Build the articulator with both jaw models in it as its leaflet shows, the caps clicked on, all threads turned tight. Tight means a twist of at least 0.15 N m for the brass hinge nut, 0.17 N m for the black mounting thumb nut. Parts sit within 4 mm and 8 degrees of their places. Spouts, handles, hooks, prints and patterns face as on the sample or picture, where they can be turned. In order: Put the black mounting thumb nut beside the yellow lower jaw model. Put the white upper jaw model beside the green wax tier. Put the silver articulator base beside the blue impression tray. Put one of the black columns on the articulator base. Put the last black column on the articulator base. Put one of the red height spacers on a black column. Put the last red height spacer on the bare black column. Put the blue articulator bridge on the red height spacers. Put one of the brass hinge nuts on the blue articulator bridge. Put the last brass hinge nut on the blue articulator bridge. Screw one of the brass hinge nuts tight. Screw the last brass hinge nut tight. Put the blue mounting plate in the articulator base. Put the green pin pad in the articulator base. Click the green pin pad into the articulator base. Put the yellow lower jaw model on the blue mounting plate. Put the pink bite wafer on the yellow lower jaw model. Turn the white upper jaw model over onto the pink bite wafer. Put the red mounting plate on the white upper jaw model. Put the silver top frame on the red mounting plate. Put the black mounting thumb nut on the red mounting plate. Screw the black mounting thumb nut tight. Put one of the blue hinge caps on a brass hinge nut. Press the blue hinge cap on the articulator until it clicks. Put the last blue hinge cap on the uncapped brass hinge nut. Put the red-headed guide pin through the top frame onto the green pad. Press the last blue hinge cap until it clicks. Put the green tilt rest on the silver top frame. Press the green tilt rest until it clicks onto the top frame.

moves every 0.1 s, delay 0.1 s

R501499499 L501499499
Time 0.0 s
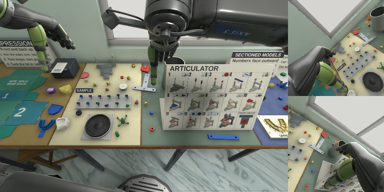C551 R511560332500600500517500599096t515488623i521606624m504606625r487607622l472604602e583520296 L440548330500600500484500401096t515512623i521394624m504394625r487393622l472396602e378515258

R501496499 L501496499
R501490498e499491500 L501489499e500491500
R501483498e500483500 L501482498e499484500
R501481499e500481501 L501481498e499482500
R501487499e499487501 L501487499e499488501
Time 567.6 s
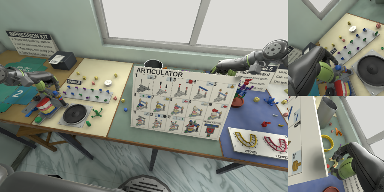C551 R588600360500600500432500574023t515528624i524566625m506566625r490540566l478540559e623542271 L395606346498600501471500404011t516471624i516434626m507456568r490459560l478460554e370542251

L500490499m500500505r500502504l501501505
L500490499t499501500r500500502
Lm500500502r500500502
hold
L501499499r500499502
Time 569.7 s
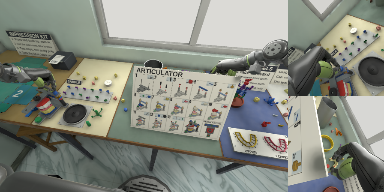C551 R588600360500600500432500574023t515528624i524566625m506566625r490540566l478540559e623542271 L395603347498600501472500404000t515457624i518448625m507456572r490460564l479461557e370541251

L501499499t500497499m500500497r500500497l500500498
L501500499m500500497
L501502499r500499498l500499499
L500504498l500499499
L500503498i501503499
Lt501493498i501507498m500500501r500500501l500500501
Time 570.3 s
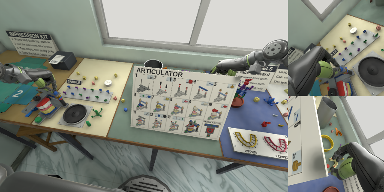C551 R588600360500600500432500574023t515528624i524566625m506566625r490540566l478540559e623542271 L395604347499600501472500404000t515458624i517447625m507456568r490459560l479460555e370541251

L500503499m500500502
hold
Lr500500501
Lt501493498i501508497
L500505499l500500501
L500506499
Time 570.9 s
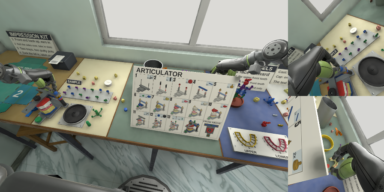C551 R588600360500600500432500574023t515528624i524566625m506566625r490540566l478540559e622542272 L395604347498600501472501404000t514458624i516447626m507456570r490459562l479460556e370542251

L500507498
L500508498
hold
hold
L500509499m500500501
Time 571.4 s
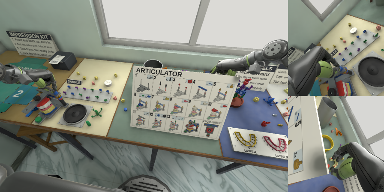C550 R588600360500600500432500574023t515528624i524566625m506566625r490540566l478540559e622542272 L395604347498600502472501404000t514457624i516447626m507456570r490459562l478460556e370542252

L499511499
L499512498
L499513498
L499513499
hold
hold
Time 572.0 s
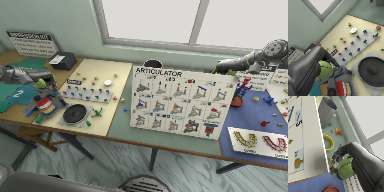C550 R588600360500600501432499574023t515528624i524566625m506566625r490540566l478540559e622542272 L394605348498600502472501404000t514458624i516447625m507456570r490459562l478460556e369542252

L500501499
L501490499
L508483499
L518483497500502500500
L533492495500504500500t501498499i500503499r500500501
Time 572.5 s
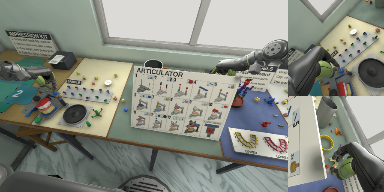C551 R588600360500600500432500574023t515528624i524566625m506566625r490540566l478540559e623542271 L398600346499600500471500404000t514457624i516447626m507456570r490459562l478460556e370541251

L545503494500504500500t501509500i499493500m500500502r500500502l500500501
L552510495500504500500t501516500i499486500m499500504r500501503l500500502
R500500500 L553512496500505500500t501515500i499486500r500500502
L553512495499505500500t500510500r500500502
L553513494499505500500
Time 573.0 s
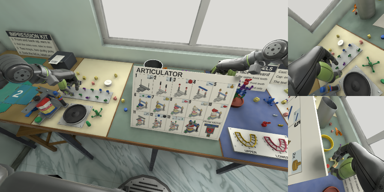C551 R588601360500600500432500574023t515528624i524566625m506566625r490540566l478540559e622542271 L426605345499600499462499407013t515473624i516433625m506456574r490460565l478460558e371548262

L553513494500505500500l501501501
L553512494500505500500e514522534
L553512495500505500500e518521537
L553512495500505500500
L551512495500505500500
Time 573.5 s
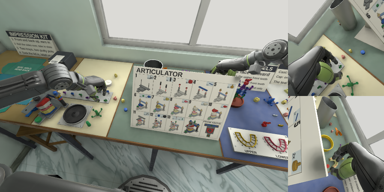C551 R588600360500600500432500574023t515528624i524566625m506566625r490540566l478540559e622541271 L452612343499600499455498411015t515474624i515432626m506456574r490460566l479461559e377558277

L547511495500505500500
L535508496500504500500
L522505497
L511502498
hold
